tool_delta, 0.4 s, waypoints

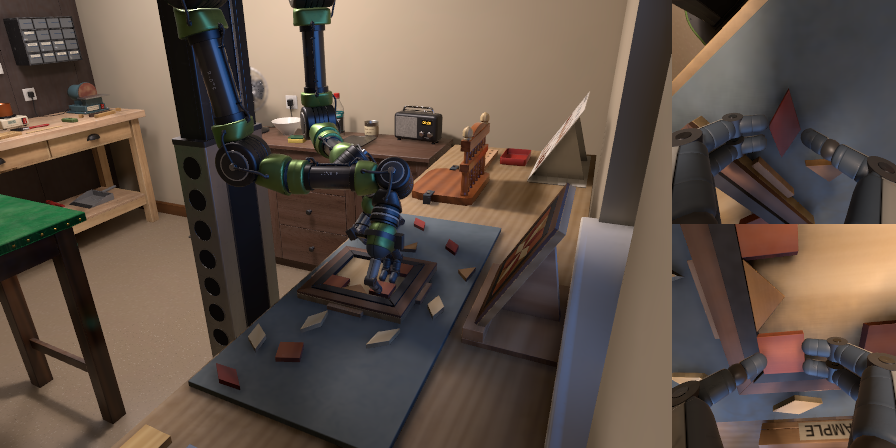R 76 539 894, 0 100 -1, 47 1 89, 34, tips 0 -25 129, 12 25 131, -12 25 131. L 89 556 1161, 0 100 0, 94 0 35, 32, tips 0 25 130, 12 -24 131, -12 -24 131. Base. Camera 581, -2 39 92, 100 5 0

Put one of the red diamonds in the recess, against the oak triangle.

R498498506500500500485t500503499i500498500m500498499 L499501507500500500491t500495500i500504500m500505500 B500500500
